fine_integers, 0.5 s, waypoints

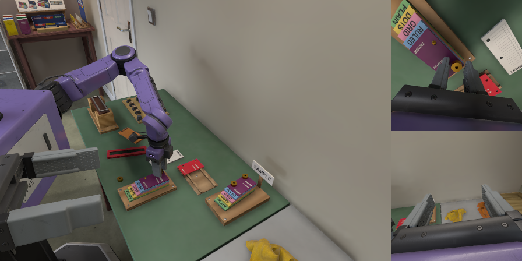R 426 -296 489, 93 36 -7, 36 -91 20, 94. L 432 152 60, 0 0 -100, 34 94 0, 30. Base. Camera 541 -493 708, 1 81 -59, 100 1 4
42628,-29631,48861,-21325,-6229,-20646,9400,43224,15205,6042,-5493,-30908,39,3035,0,0,0

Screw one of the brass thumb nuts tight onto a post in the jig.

42670,-29582,48858,-21329,-6235,-20646,9400,43237,15197,6013,12458,-28798,22,3254,22,0,5
